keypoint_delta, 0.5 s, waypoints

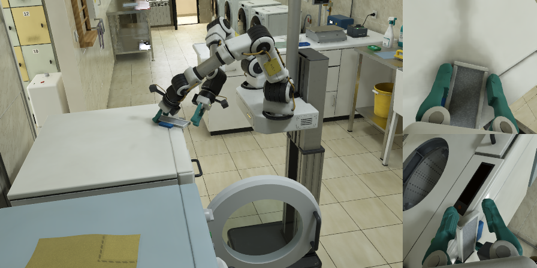R -54 602 1317, -45 69 -56, -12 -68 -73, 34. L -194 608 1388, -51 79 35, 57 0 82, 48. Camera 1798, -2 45 89, 100 5 0

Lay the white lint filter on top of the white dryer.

R500500500 L465478512495500491506500508
